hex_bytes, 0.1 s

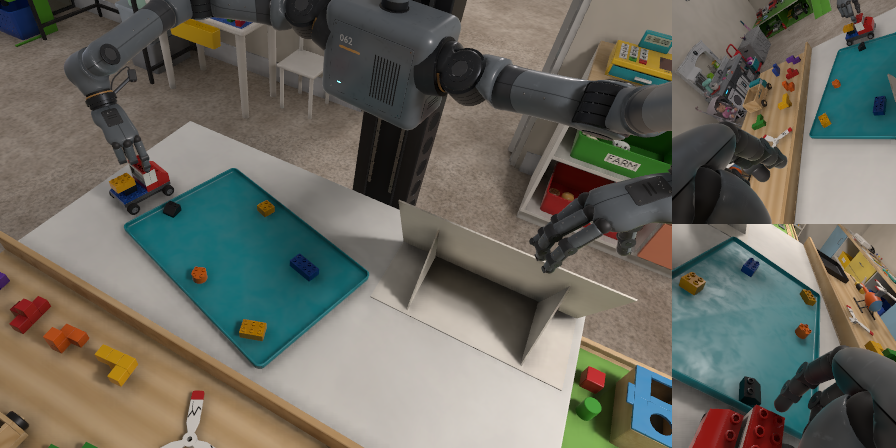R -421 735 871, 4 100 2, 59 -1 -81, 38, tips 17 8 123, 27 83 125, 6 44 75, -13 41 66. L 371 445 405, 0 100 0, 100 0 4, 96, tips 17 13 122, 29 -106 123, 6 -107 125, -18 -107 121. Base. Camera 1607, 6 72 69, 100 -8 0

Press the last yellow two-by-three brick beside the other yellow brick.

8008008008008008009EC800800800800800800800800800800800800800800800800800800000800800800800800800800800800800800800800800800
